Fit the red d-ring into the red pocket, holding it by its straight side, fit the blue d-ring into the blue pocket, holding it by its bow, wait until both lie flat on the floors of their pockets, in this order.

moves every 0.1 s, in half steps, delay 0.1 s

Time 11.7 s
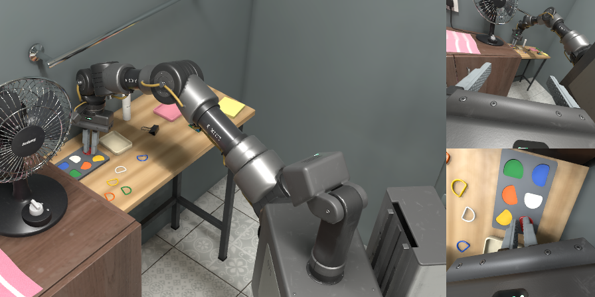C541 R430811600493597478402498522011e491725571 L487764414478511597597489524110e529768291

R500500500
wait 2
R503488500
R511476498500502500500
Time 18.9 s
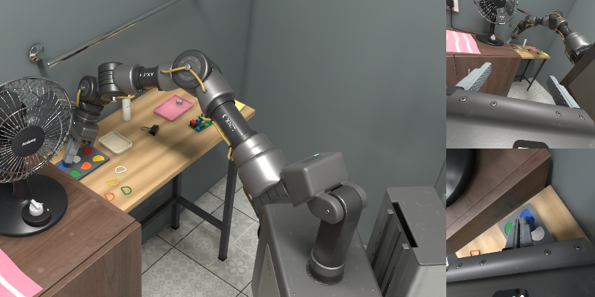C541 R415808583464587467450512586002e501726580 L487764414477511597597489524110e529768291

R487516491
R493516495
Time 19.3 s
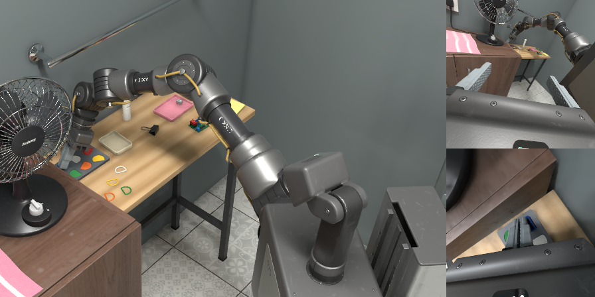C541 R414810582464587467450512586002e499728579 L487764415478511597597489524110e529768291

R500502500
R500500503
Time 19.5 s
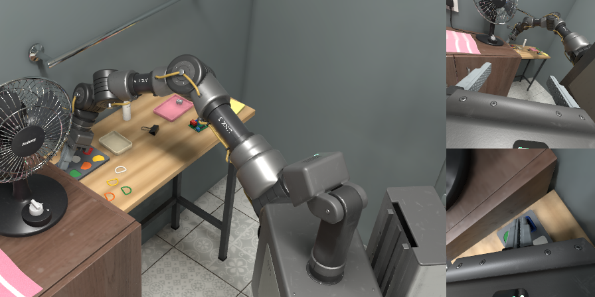C541 R414810582464587467450512586002e499728579 L487764414478510597597489524110e529768291

R501500506498500499500
hold
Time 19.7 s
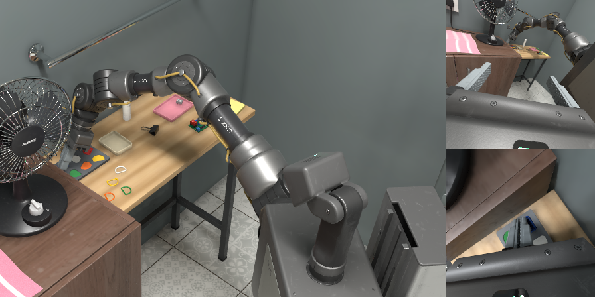C541 R414810582464587467450512586002e499728579 L487764414478510597597489524110e529768291

hold
hold
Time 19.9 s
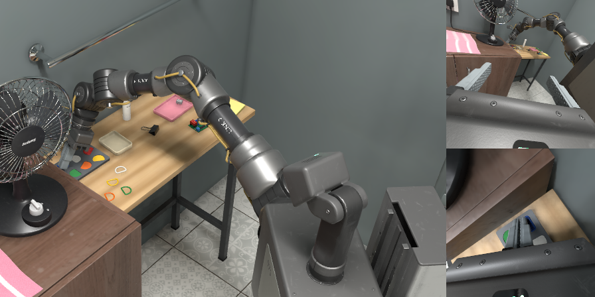C541 R414810583464587466450513586002e499728579 L487764414478511597597489524110e529768291

R500500500500500500510
R500500500500500500507
hold
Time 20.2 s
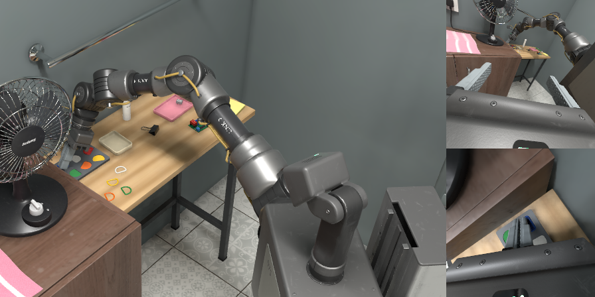C541 R414810583464587466450513586008e499729579 L487764414478510597597489524110e529768291

hold
R500500500
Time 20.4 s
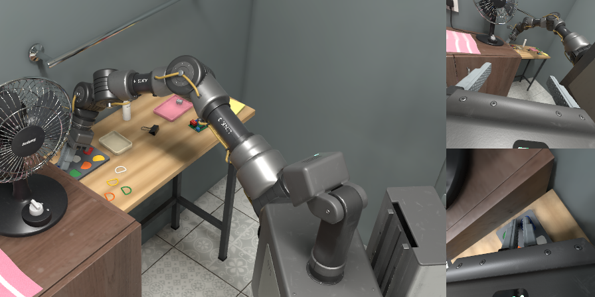C541 R414811583464587466450513586009e499729579 L487764414478511597597489524110e529768291

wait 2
R505488503
R515474510502500501500
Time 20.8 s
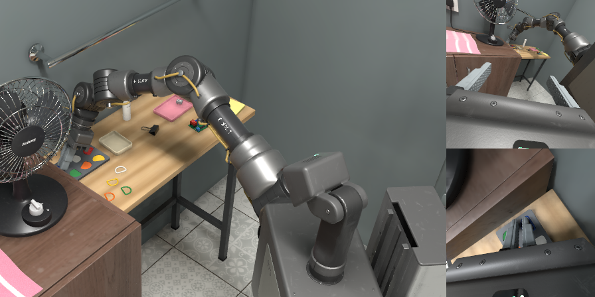C541 R414810583464587467450513586009e499728579 L487764414478511597597489524110e529768291

R534468524
R550470533502498501500
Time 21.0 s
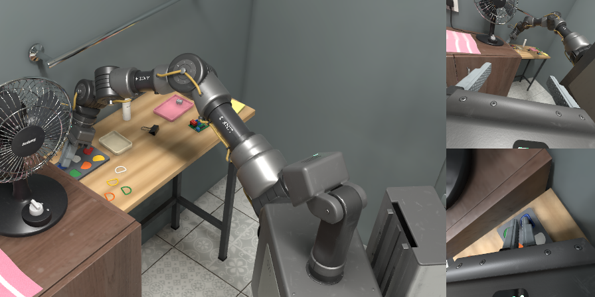C541 R418806585464587467450511586009e502726580 L487764414478510597597489524110e529768291

R540484526
R520494514
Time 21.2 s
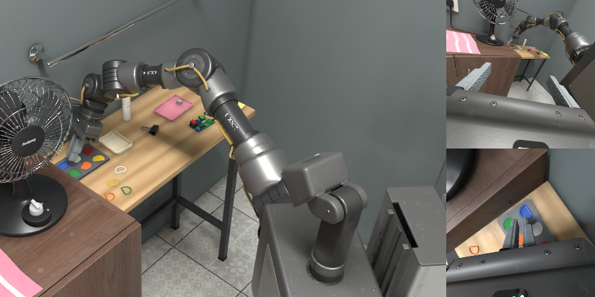C541 R421805588464587467449511586009e506724582 L487764415478510597597489524110e529768291

hold
hold
